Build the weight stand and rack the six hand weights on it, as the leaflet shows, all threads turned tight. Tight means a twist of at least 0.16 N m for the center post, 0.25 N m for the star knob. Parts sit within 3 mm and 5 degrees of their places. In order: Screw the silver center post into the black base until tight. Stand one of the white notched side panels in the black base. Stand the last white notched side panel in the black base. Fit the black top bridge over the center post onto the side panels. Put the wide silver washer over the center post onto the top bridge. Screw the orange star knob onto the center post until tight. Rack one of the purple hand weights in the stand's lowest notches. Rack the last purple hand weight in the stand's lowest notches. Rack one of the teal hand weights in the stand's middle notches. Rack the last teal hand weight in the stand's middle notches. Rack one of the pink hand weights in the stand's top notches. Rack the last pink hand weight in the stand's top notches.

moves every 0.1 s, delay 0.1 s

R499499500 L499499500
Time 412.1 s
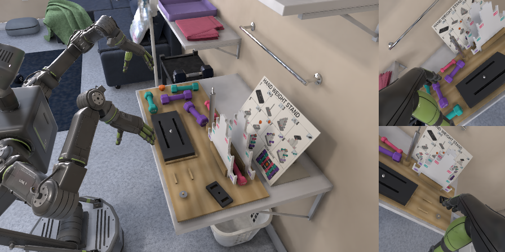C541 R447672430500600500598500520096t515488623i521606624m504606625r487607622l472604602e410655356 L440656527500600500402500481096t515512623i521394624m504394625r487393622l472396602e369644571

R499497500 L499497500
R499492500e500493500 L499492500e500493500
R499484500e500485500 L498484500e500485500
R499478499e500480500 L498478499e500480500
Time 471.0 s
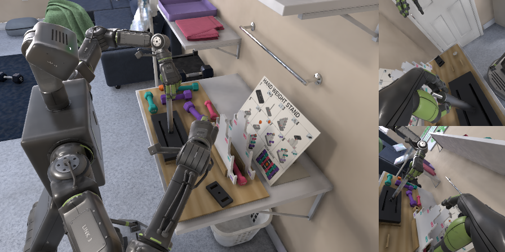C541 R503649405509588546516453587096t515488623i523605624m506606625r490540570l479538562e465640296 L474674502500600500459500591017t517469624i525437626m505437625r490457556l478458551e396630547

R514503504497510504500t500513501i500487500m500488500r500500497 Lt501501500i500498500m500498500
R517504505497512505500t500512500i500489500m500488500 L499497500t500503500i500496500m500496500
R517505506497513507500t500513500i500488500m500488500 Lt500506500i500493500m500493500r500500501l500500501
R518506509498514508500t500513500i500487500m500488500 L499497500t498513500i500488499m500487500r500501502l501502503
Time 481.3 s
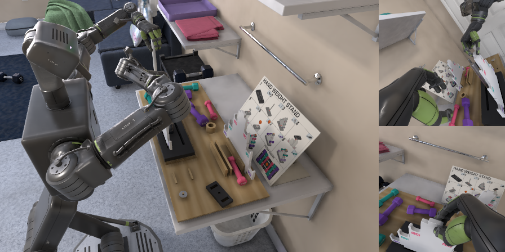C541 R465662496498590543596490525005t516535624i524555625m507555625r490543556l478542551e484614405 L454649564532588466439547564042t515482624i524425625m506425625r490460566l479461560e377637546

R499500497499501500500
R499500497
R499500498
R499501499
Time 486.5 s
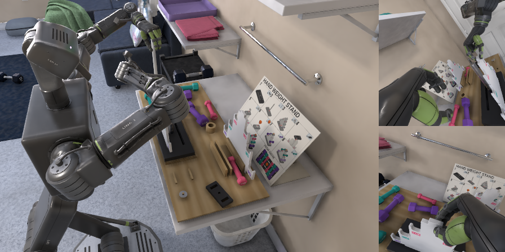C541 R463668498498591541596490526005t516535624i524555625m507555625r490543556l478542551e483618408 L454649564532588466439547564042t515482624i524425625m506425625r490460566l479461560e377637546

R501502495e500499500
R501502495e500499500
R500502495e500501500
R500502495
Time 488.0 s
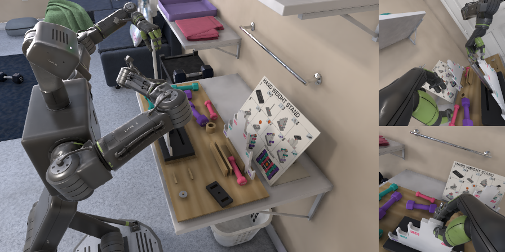C541 R464671496498591541596490526009t515533624i524558626m507557626r490543556l478542551e486620406 L454649564532588466439547564042t515482624i524425625m506425625r490460566l479461560e377637546

R503490488t500499500i500504500m500504500r500499501l500499501
R506483479t500496500i500506500m500506500r500499502
R510481474t500496500i500506500m500506500r500498506l501498505
R516483474r500499504l501499504
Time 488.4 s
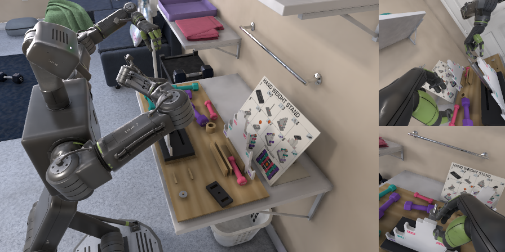C541 R465668493498591541596490526016t515531624i524562625m507562625r490542556l478541551e488618402 L454649564532588466439547564042t515482624i524425625m506425625r490460566l479461560e377637546

R529489478500500501500t500498500r500499503
R542496481r500500502l500499504e515502465
R549499481500499502500m499500500l500499504e514505463
R552499481r500500502e512508464
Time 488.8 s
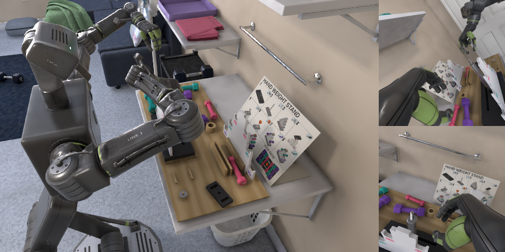C541 R478662482497591541596491526026t515527624i524567625m507567626r490540561l479540556e494618388 L454649564532588466439547564042t515482624i524425625m506425625r490460566l479461560e377637546

R552499481500500501500r500500502
R551499481500500501500r500500502
R551499480500499501500r500500502l501500501
R551499480500499501500r500500502e504509474
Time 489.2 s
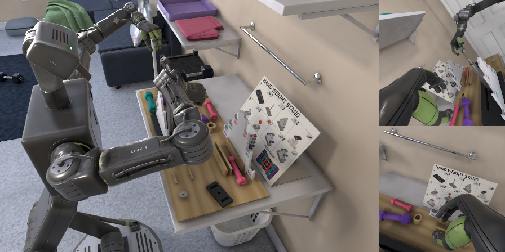C541 R502662474495591541596493527026t515527624i524567625m506567626r490541564l478539559e499622372 L455649564532588466439547564042t515482624i524425625m506425625r490460566l479461560e377637546

R551499481500500501500e502506480
R551499481500500501500e501506484
R551499481500500501500
R550499481500500501500
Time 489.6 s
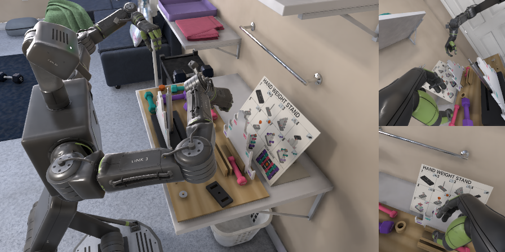C541 R525662467492591541596496528026t515527624i524567625m506567626r490540566l479539560e500625362 L454649564532588466439547564042t515482624i524425625m506425625r490460566l479461560e377637546

R545500483501499502500
R539501485501499502500
R531502488500499502500
R521502491
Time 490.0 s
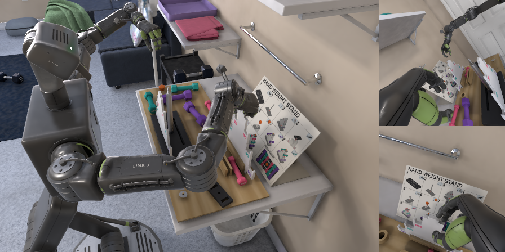C541 R546663460489590542596498529026t515527624i524567625m506567626r490541566l479539560e501630360 L455649564532588466439547564042t515482624i524425625m506425625r490460566l479461560e377637546

R511501495500500501500
hold
R499499498
hold
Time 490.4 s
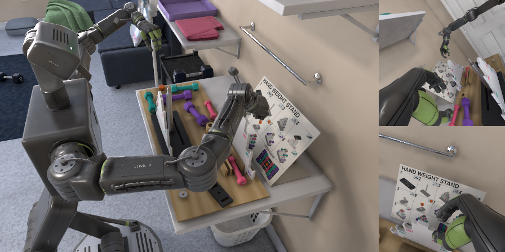C541 R552664458486590541595501530026t515527624i524567625m506567626r490541566l479539560e501631361 L455649564532588466439547564042t515482624i524425625m506425625r490460566l479461560e377637546

hold
hold
R497507505500500499500
R495515512e501503512
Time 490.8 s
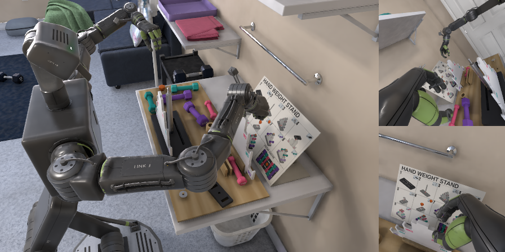C541 R552664458487590541595500530026t515527624i524567625m506567626r490541566l479539560e501631361 L454649564532588466439547564042t515482624i524425625m506425625r490460566l479461560e377637546

R494517514
R495513511t500504500i500495500m500495500
R496511508
R497507505t500504500i500495500
